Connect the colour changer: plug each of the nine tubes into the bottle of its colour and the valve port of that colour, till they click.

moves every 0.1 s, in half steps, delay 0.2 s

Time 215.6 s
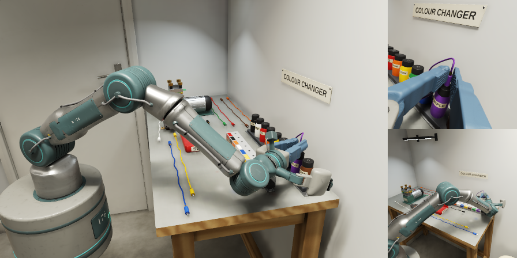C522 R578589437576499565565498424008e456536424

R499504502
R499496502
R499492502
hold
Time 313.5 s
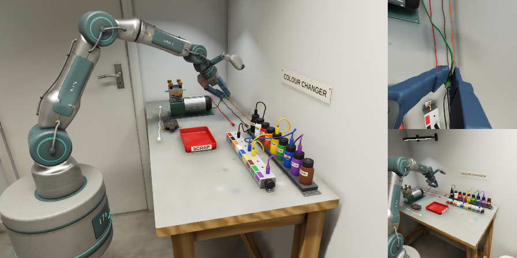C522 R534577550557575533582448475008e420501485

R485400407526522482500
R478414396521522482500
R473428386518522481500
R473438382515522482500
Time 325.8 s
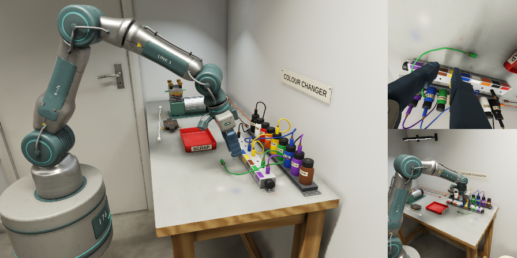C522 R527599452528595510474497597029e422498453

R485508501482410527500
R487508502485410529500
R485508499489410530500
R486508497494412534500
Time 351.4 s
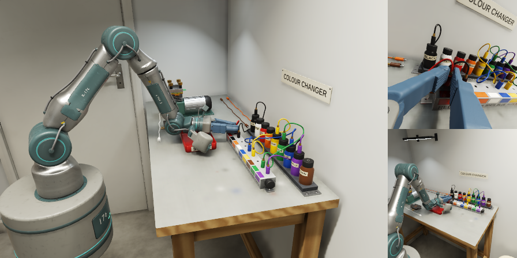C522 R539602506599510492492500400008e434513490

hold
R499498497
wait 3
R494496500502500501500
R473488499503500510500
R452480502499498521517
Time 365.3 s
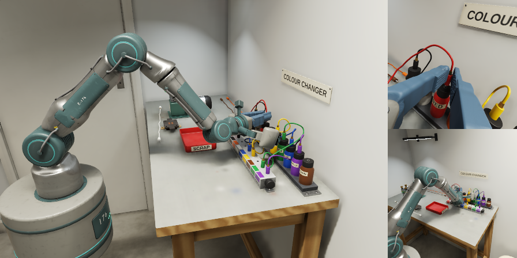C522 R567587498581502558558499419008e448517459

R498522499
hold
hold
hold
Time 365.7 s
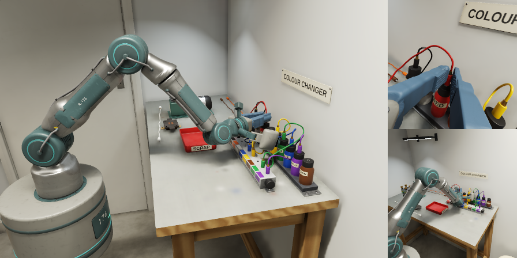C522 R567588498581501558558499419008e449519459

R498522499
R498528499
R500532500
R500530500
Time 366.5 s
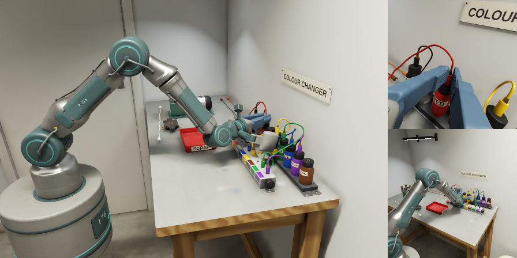C522 R567589498581499558558499419008e450520459

R498496499
R498492499
hold
hold
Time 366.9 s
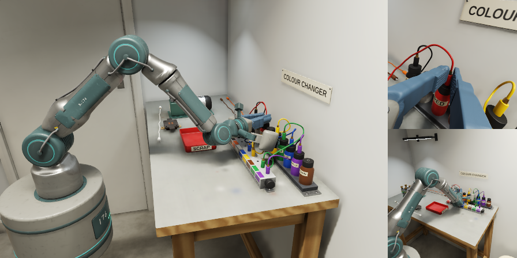C522 R567589498582502558558499418008e449519459

R498490499500500500510
R498490499501500498506
R498492499
R498500499500500500500
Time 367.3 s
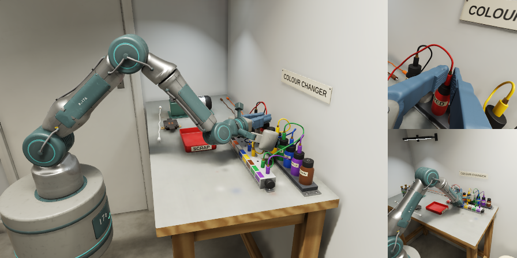C522 R567588498582502558558499418017e448518459

hold
hold
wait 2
R476494483491500514500
R452488463480500527500
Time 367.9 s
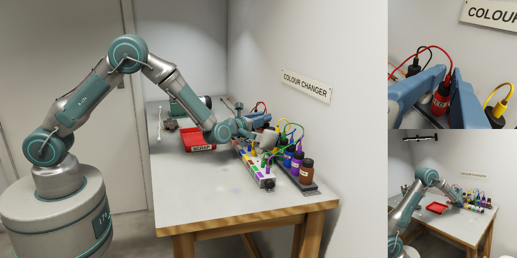C522 R567588498582502558558499418014e448518459

R421474442472500537500
R404472431469500544500
R400464430468498542500
R410454437466494530485
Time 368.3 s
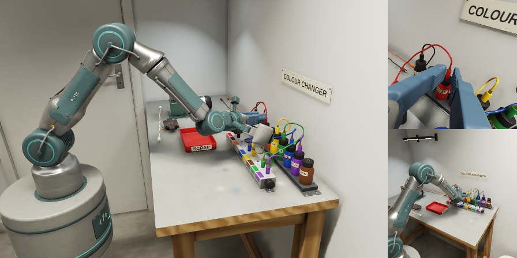C522 R558586492580521556558499418014e437507456

R433430463452478502500
R452402491441458476500
R463382519437448462500
R467376537440450459500
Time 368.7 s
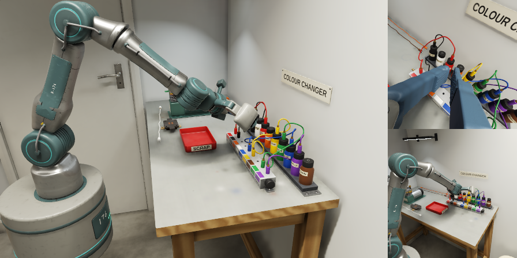C522 R540576480571549551563489423000e414494453

R473378556442450460500
R480386572440446459500
R491410590438442460500
R500440606435438462500
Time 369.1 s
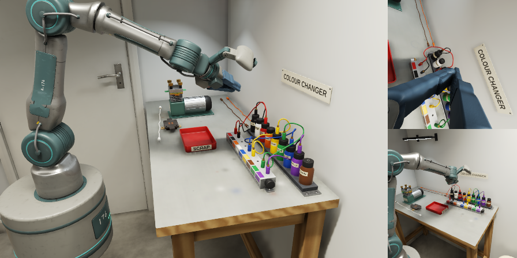C522 R534552487566553553574443464000e400489456

R513486617435438468500
R521526618436442472500
R529564608441448481500
R529584596448452485500
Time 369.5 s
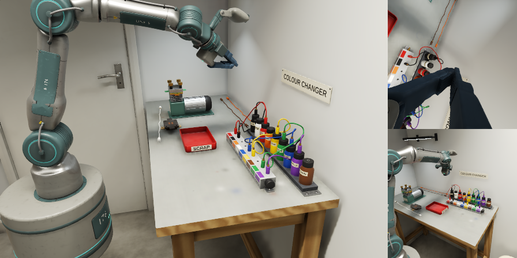C522 R534539508558562553558423527000e403490461

R533600580452458491500
R532606569456462492500
R531612560458466493500
R532616552460466494500
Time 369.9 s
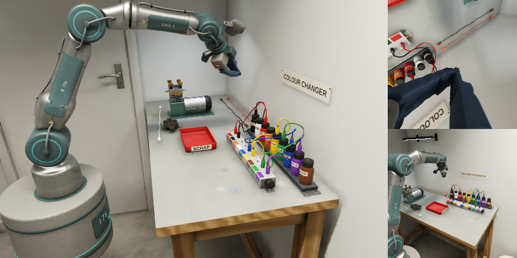C522 R541556528548577543533439572000e420498471

R532618546458466493500
R534620540458466491500
R532618535455466490500
R531608526455466490500
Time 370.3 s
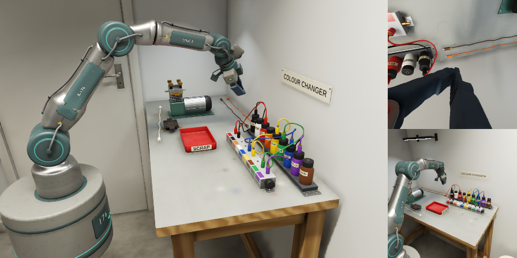C522 R549580540542586528510465593000e435511484

R524582515463474491500
R515552505477482494500
R506520500489492496500
hold
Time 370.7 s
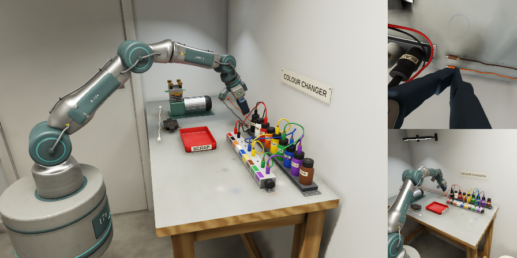C522 R556603546542590511486495599000e445526495

R498496499501500498500
hold
hold
hold
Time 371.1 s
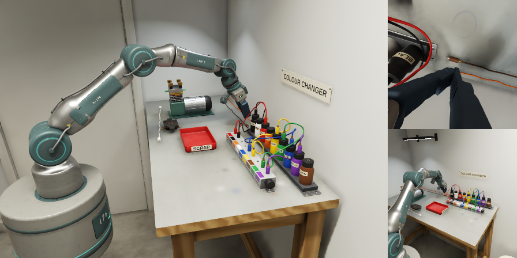C522 R557606546543590507482500598000e446528497

hold
R497496497
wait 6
R507516498
R516534497
R520544499
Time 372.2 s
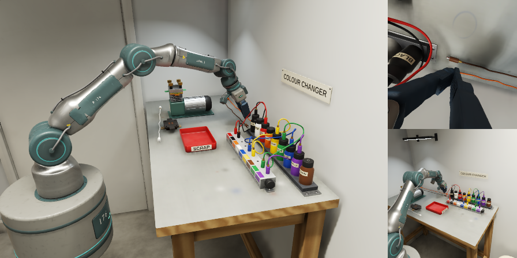C522 R557606546544590508482500598000e447529497

R515532501
R510522502
R506514500
R503508499
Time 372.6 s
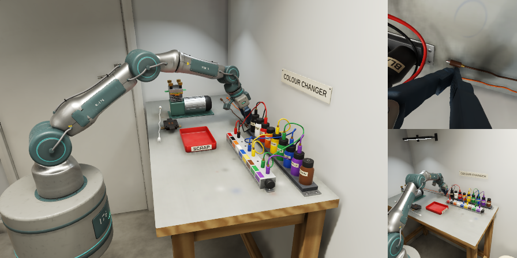C522 R560614546543590508482500598000e450534498

hold
R491502497
R482502496
R468502495
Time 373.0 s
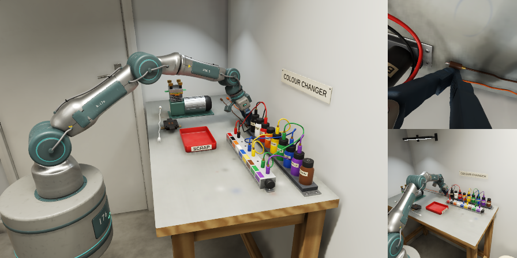C522 R561616547544590508482500598000e451536498

R456502497
R448502498
R444502501
R452502502
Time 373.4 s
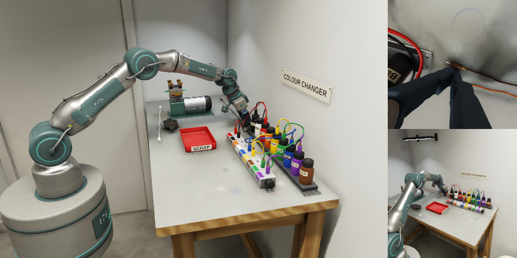C522 R557616546544589508482500598000e448531498

R468500501
R485492501
R497480501
R506460502
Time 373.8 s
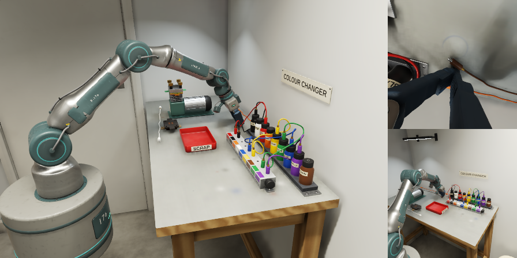C522 R549616547544589508482500598000e443524497

R506450500
R501462498
R499482497
hold
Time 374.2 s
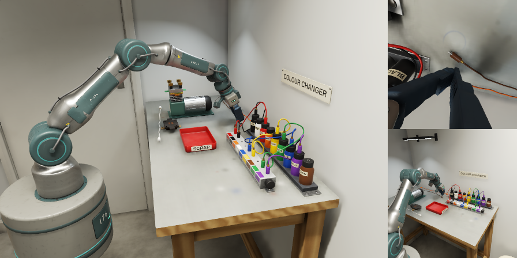C522 R550610547544590508482500598000e442524497

hold
hold
R492486497504508501500
R486474497508516501500
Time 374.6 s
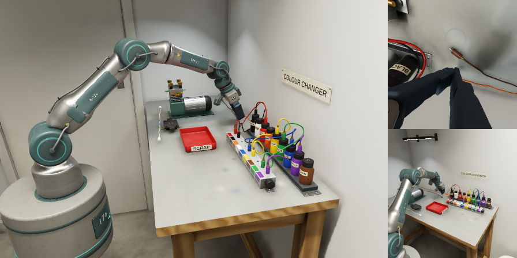C522 R550608547544590508482500598000e442523497

R484468498514532503500
R482472498518544504530
R484478498519552505500
R485478499521554506500
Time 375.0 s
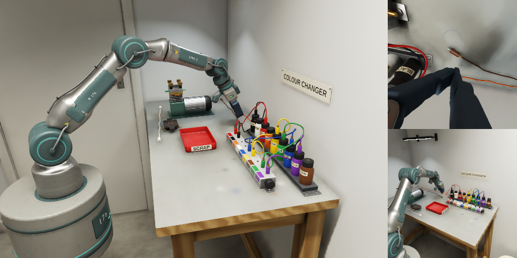C522 R548604547544590508494495600000e440521496

R485480499522554504500
R485484499520552503500
R485490501519552505500
R489494502519552505500
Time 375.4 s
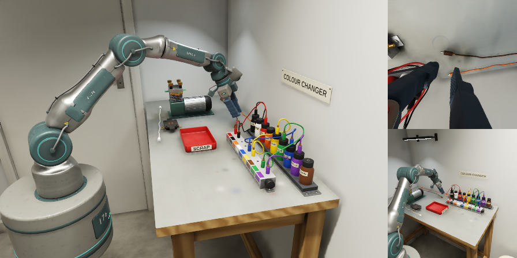C522 R545601547543590505532480593030e438519496

R491498501518554502500
R491498501518554502500
R492500499518554502500
R494504498518554502500
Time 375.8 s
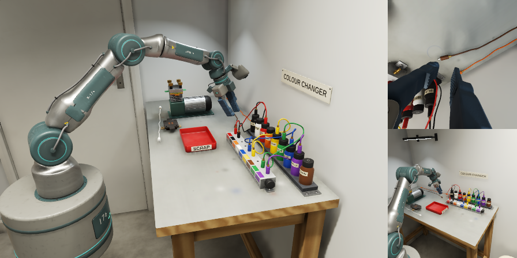C522 R543600548541591502564470571030e437519497

R496510499516554502500
R498512499516552502500
R498514499517554500500
R501516498515554499470
